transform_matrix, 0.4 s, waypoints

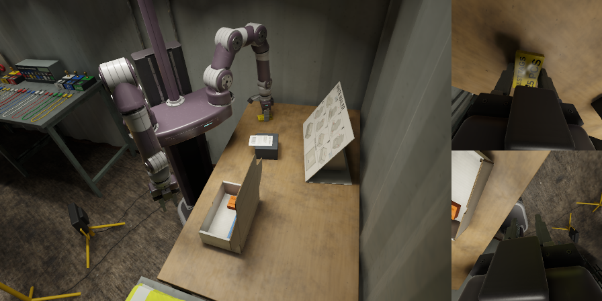R 381 -216 150, 1 -8 -100, -1 -100 8, 34. L -25 483 15, 0 -1 -100, 92 -40 0, 52. Base. Camera 1035 -200 928, -69 26 -67, 46 88 -13
right matrix: 1.000 -0.005 0.010 0.381 -0.004 -0.997 -0.080 -0.216 0.010 0.080 -0.997 0.150; gripper: 0.034
left matrix: 0.396 0.918 -0.001 -0.025 0.918 -0.396 -0.008 0.483 -0.008 0.003 -1.000 0.015; gripper: 0.052
base: 0.000 0.000 0.000

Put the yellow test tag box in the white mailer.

right matrix: 1.000 -0.005 0.009 0.381 -0.004 -0.997 -0.079 -0.216 0.010 0.079 -0.997 0.150
left matrix: 0.396 0.918 -0.001 -0.026 0.918 -0.396 -0.009 0.482 -0.008 0.003 -1.000 0.015; gripper: 0.047
